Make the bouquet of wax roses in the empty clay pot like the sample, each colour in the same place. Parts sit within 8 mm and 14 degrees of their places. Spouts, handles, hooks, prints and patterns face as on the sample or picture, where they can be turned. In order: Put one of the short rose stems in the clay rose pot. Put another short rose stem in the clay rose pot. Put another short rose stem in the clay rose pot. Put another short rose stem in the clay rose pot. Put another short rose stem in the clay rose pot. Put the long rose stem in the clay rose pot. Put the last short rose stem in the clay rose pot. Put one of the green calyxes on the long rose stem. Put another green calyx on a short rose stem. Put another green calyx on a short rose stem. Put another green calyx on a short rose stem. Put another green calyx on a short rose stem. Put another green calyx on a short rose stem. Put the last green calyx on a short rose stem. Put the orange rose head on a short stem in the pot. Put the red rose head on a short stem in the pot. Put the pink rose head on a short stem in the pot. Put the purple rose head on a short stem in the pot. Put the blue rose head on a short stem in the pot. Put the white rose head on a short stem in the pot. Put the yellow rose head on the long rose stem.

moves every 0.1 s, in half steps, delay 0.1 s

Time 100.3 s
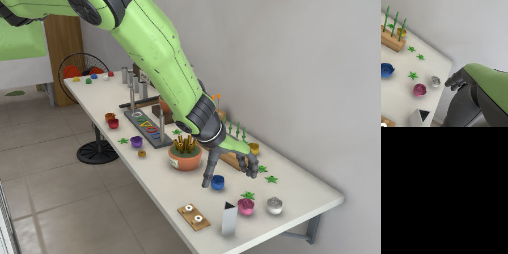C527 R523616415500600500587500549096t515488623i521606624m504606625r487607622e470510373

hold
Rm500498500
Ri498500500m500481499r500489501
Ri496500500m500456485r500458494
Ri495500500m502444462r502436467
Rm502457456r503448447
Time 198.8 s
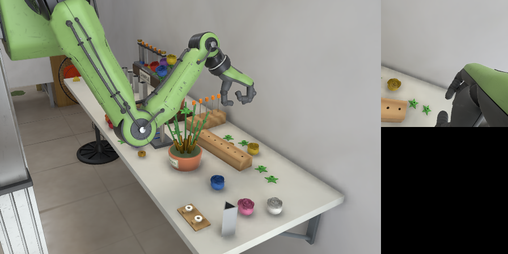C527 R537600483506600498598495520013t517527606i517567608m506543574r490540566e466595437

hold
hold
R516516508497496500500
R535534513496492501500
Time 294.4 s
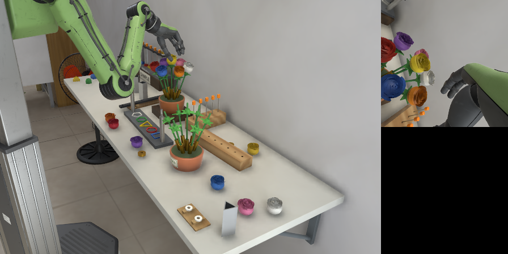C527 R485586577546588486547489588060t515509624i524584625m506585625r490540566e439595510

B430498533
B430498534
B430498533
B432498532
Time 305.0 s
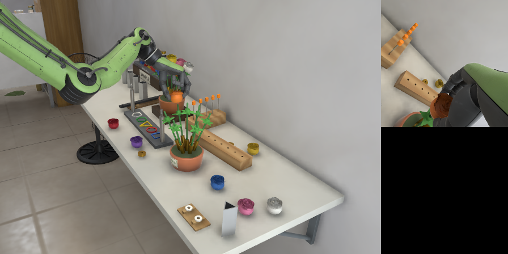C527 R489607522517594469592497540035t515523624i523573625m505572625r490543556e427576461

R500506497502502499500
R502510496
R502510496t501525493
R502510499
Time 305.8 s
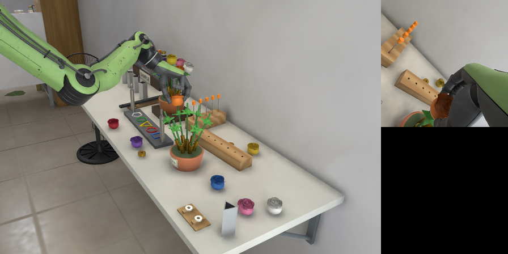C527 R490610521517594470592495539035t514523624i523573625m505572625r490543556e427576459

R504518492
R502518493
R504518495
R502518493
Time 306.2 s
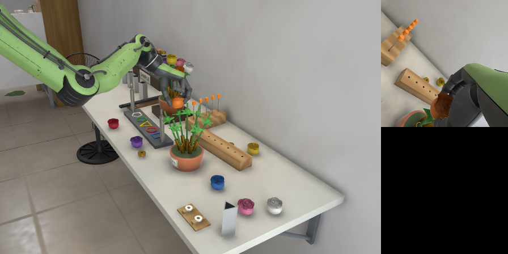C527 R490612520517594470592495539035t514523624i523573625m505572625r490543556e427577458

R502518493
R502518493
R502516493
R504512495
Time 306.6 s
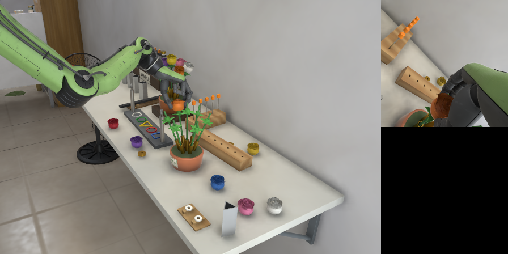C527 R491614519517594470592495539035t514523624i523572625m505572625r490543556e427577458

hold
R504512495498500501500
Rt504525493
hold
R501510494t502515497i499491498m500492498
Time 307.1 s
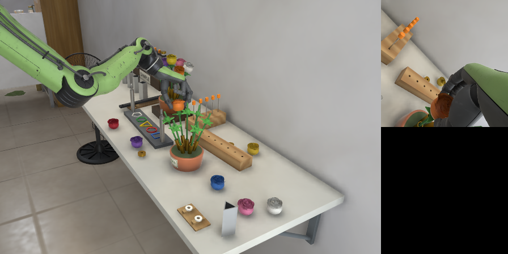C527 R491614519518594470592495539035t514523624i523572625m505572625r490543556e427577458

R499504498t500503500i500498500m500499500
R498500501t499499500i500501500m500501500
R500500500t500498500i500503500m500503500
Rt500498500i500504500m500504500
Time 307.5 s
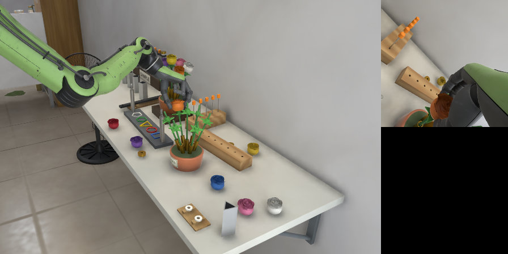C527 R491613519517594470592496539039t514520624i524574625m505573625r490543556e427577458

Rt500494500i500506500m500506500r500499502
Rt501491500i500507500m500507500r500499505
Rt501493500i500505500r500498507
Rm501503500r500498506
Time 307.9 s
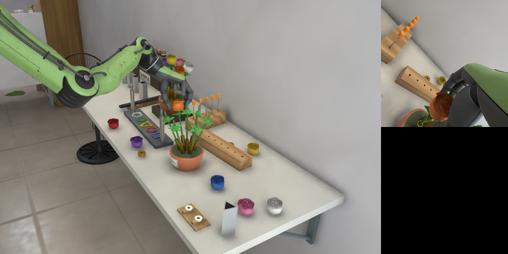C527 R491614519517594470592496539052t514514624i524581625m506580625r490542559e427577458

R500500503r500499505
Rr500500504
R498498501
hold
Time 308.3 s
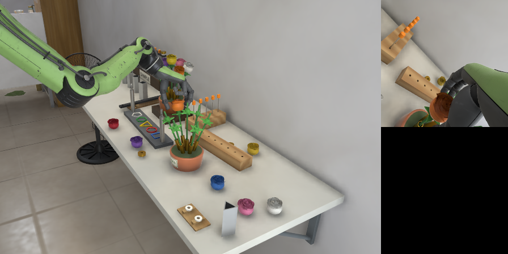C527 R491614519517594470592496539056t514511624i524582625m506582625r490540565e427577458

hold
R496478508
R489458516t501498500i500502500m500502500
R481448528501498502500
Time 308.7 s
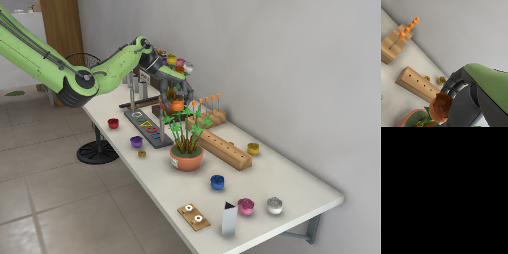C527 R490610520517594470592496539056t515511624i524582625m506582625r490541566e427576460

R468452540501494504500
R443478557503484508500t500499500
R420510573506476511500
R409534576507472512500
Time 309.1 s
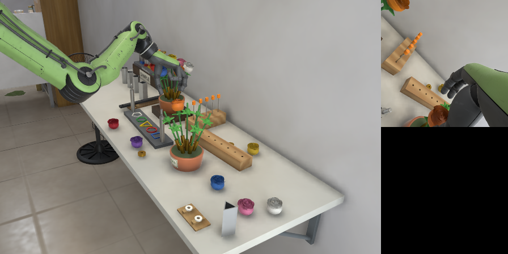C527 R481604530516595473588499547059t515509624i524584625m506584625r490541566e423579467

R407546575510470513500
R409556571511470511500
R408562567511472511500
R407566563511474511500
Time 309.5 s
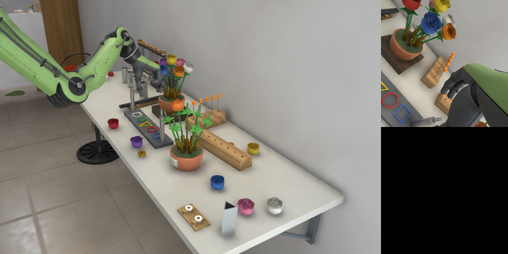C527 R461614546512598483576502565060t515509624i524584625m506584625r490541566e411587472

R406566561511474511500
R407566560513476510500
R406564558513478510500
R411558554511480511500
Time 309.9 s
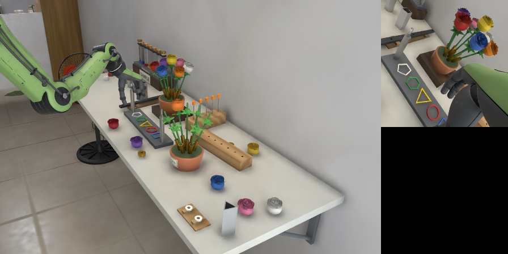C527 R443626558507599492564502577060t515509624i524584625m506584625r490541566e400592474

R418552548510484510500
R437540536508488507500
R456526524504492505500
R475512514502496503500
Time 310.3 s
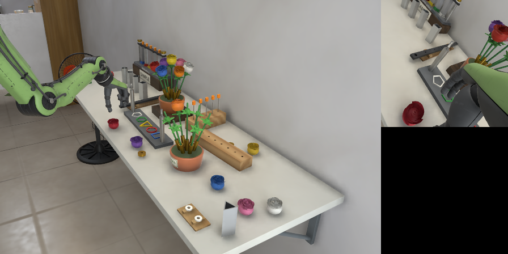C527 R425638568501600499553500585060t515509624i524584625m506584625r490541566e388595479

hold
hold
R500500500
R498504501
R495520504500496500500
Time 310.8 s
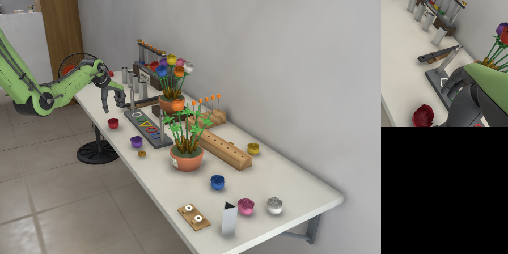C527 R423639570500600500552500585060t515509624i524584625m506584625r490541566e387595479

R492540506500494500500
R492556506500494500500
R496560505
R500552503500498500500
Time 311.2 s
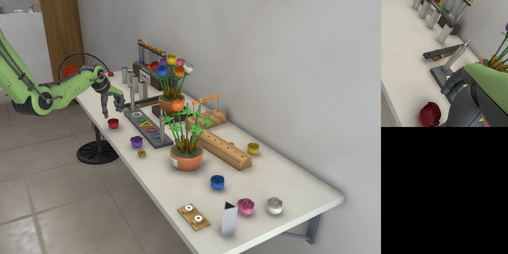C527 R422648571500600500549500587060t515509624i524584625m506584625r490541566e386595480

R500540500500498500500t500503500i500497500m500497500
R500528500t500507500r500500499
R500522500t500503500m500498500r500499500
R500512500t500508500i500496500m500497500r500500499
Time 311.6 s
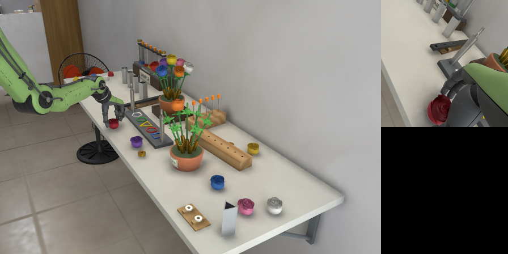C527 R422656571500600500549500587055t515512624i524582625m506582625r490541566e386595481

Rt500498500i501500500m500500501r500500501
Ri500501500m500501500
Rt500504500i500495500m500495500
Rt500504500i500495500
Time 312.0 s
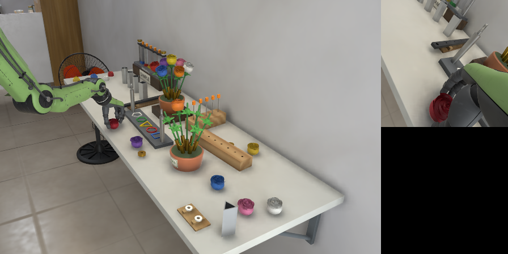C527 R422658571500600500549500587052t515514624i524580625m506581626r490540566e386595482

Rt500505500i500495500
Rt500504500i500495500m500495500
Ri500495500m500495500
Rt499500500i500498500m500495500
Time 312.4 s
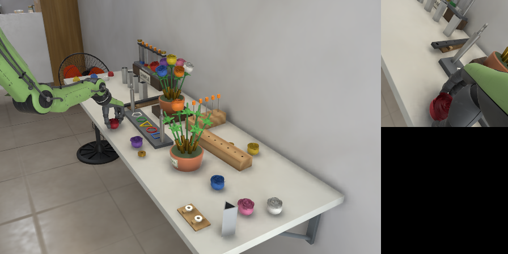C527 R422658571500600500549500587041t515519624i524574626m506574625r490541566e386595482

Rm500499500
Rt501512498i499495499m500496498r500500498
Rt502524495i499490498m500492497r500500497
Rt503530492i498486497m499487496
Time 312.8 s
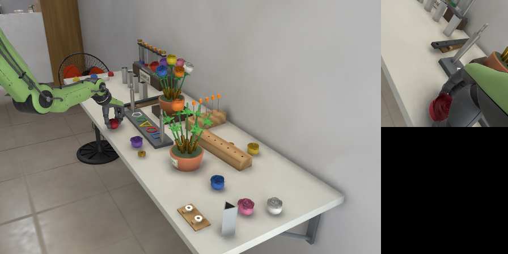C527 R422658571500600500549500587039t515518624i524573625m506572625r490541566e386595482

Rt502527492i498485496r500500497
Rt502527492i498483496m499485495r500500497
hold
Rt502526493r500500497
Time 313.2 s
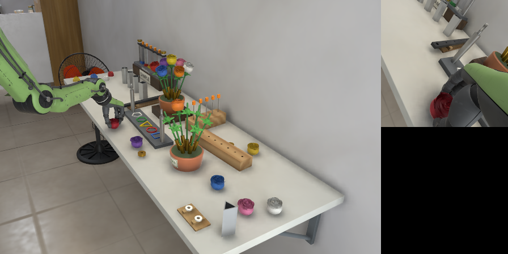C527 R422658571500600500549500587035t515523624i524573625m505572625r490541562e386595482

hold
R500488500
R500468500500502500500r500501497
R514444495498508501500
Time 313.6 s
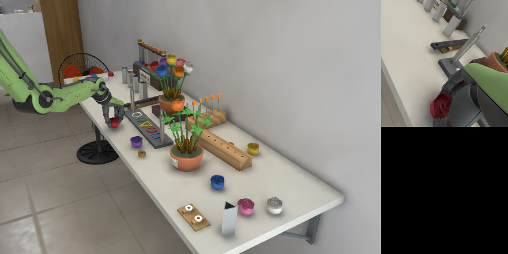C527 R422656571500600500549500587035t515522624i524572625m505571625r490541559e386595482

R535424486495516504500
R551412478491524505500t502527492r500501499
R555404473488530507500
R553400467485532507500
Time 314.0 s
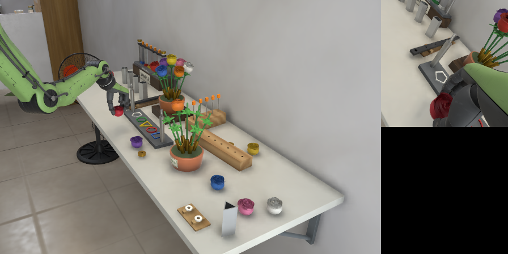C527 R430639567497600496560505580035t515522624i524572625m505571625r490542557e390594480

R550398461486532505500
R550400456485532504500
R550400453485534504500
R548406455487534503500
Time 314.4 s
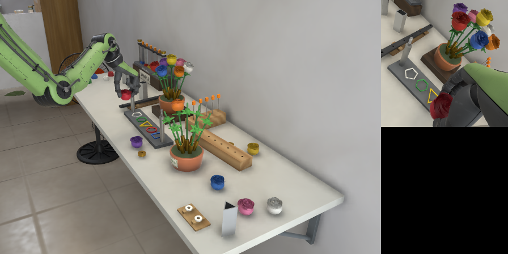C527 R441615557490599486579516559035t515522624i524572625m505571625r490542556e403587483

R544416458488530501500
R535430463491524502500
R521448471494520499500
R510468480497512500500
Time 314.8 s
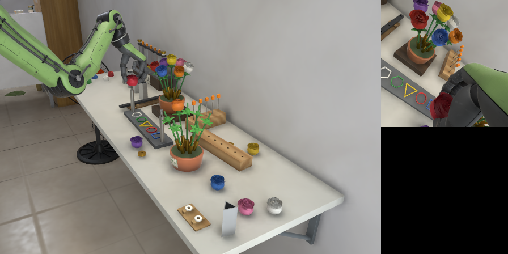C527 R448601550487598483588519543035t515522624i524572625m505571625r490542556e410582485

R504486489
hold
hold
hold
B500500496
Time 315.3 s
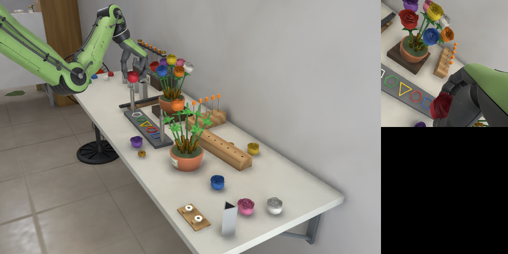C527 R449598548486597482590520540035t515522624i524572625m505571625r490542556e412581485

B500500485
B500500469
R500500497 B500500454
R502500496 B500500442
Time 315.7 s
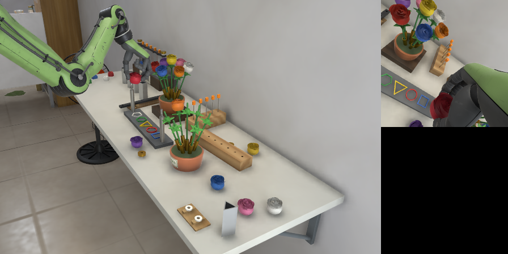C527 R453598543486597483591520536035t515522624i524572625m505571625r490542556e414581481

R500500497500502500500 B500500434
B500500430
B500500430
R500498500 B500500433
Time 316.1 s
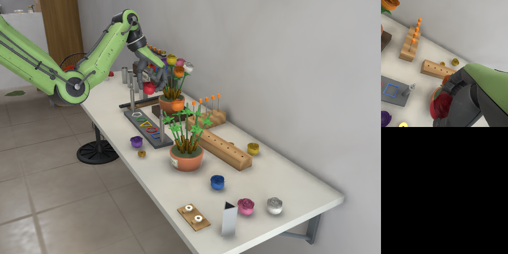C527 R470598511482597486597520515035t515522624i524572625m505571625r490542556e419581457

B500500441
R500500500 B500500451
B500500465
R498500504 B500500481
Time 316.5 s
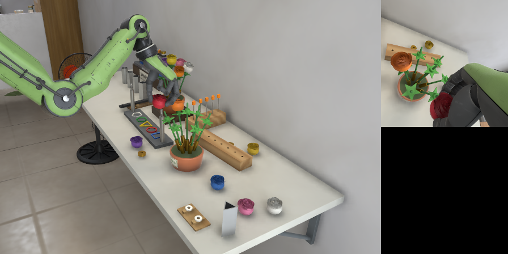C527 R478598487480597489598520500035t515522624i524572625m505571625r490542556e419580445

B503500494
R498498504500498500500 B513500495
B528500488
B541499481
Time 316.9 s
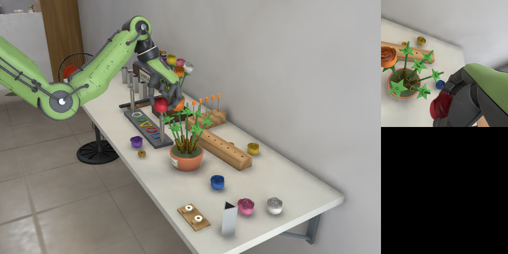C527 R480598483480598490598520496035t515522624i524572625m505571625r490542556e420581442

B551499476
R508506501 B558499473
B561498472
B559498471
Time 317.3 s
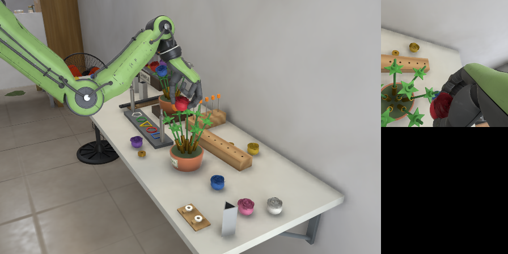C527 R501598487479597491597520489035t515522624i524572625m505571625r490542556e440581452

B554499475
B544499481
R497496500500500500500 B532499485
B518500491
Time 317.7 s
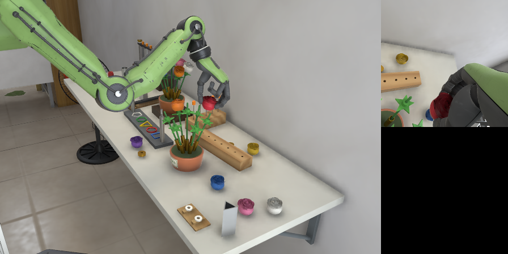C527 R520599489478597493596520482035t515522624i524572625m505571625r490542556e454580457

hold
hold
hold
R498500501
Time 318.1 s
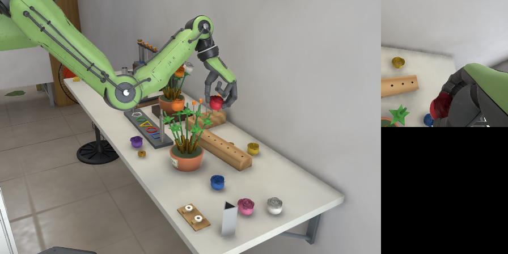C527 R521598488479597493596520481035t515522624i524572625m505571625r490542556e455580458

hold
hold
hold
hold
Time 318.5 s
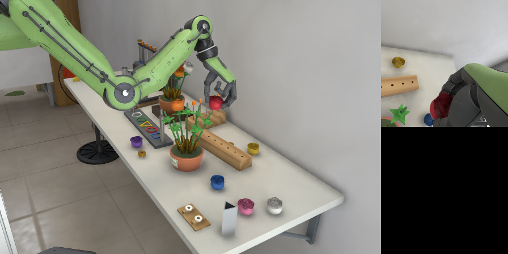C527 R521598489478597493596520481035t515522624i524572625m505571625r490542556e455581458

R503504513504504505500
R508512529507508509500
R509516544508510514500
R505516549508512517500
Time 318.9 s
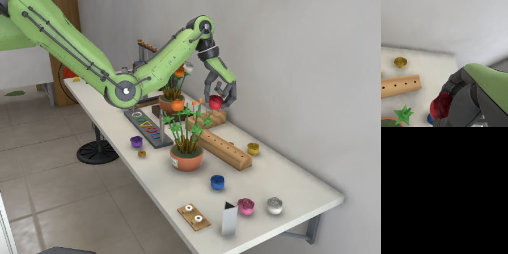C527 R521599491475597496595524479035t515522624i524572625m505571625r490542556e456580461

R500518538505510514500
R496518524503506508500
R495512509
hold
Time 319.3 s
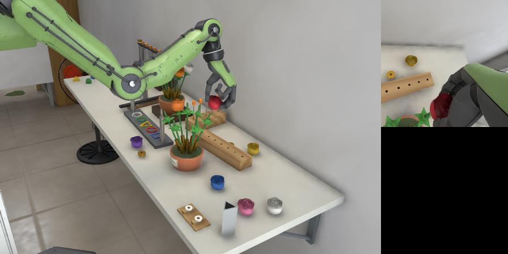C527 R521603500465594503590534474035t515522624i524572625m505571625r490542556e457577469

hold
R501500502500500500500
hold
hold
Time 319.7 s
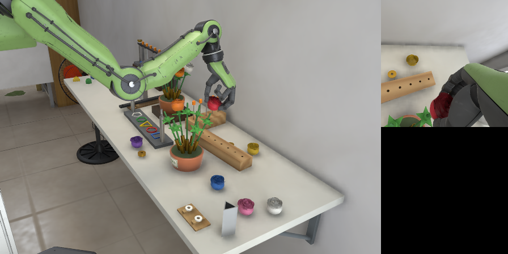C527 R521604500465594503590534474035t515522624i524572625m505571625r490542556e457577469

hold
R498504501
R500508503500498500500
R498510504
R500510503
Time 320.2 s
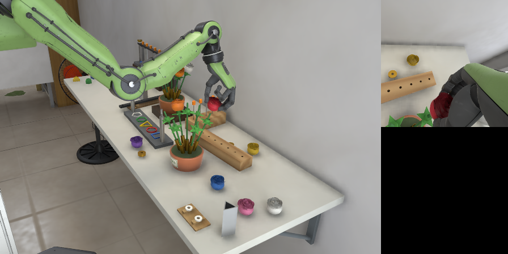C527 R521605500465594503590534474035t515522624i524572625m505571625r490542556e457577469

R498512501
R497510502500498500500
R496510501
R496510501
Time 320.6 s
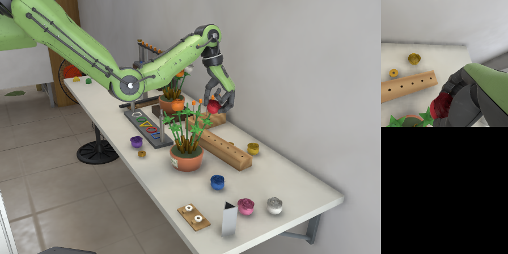C527 R521607501465594502591534475035t515522624i524572625m505571625r490542556e456578469

R496510501
R496510501
R494510499
R494512499
